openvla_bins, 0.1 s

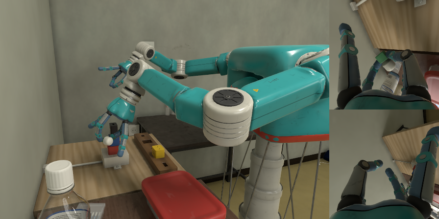R -226 -108 1001, -64 75 -17, 58 33 -74, 12, tips 0 -13 123, 92 0 112, 0 13 123, -94 0 111. L -171 85 652, -51 86 1, 52 29 80, 16, tips 0 14 121, 81 0 120, 0 -15 122, -77 0 121. Base. Camera 383, 1 -97 -25

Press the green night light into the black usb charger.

128 128 128 128 128 128 25 128 128 128 128 128 128 128 128 128 128 128 128 129 121 134 114 145 135 2 128 128 128 128 128 128 128 128 128 128 128 128 128 128 128
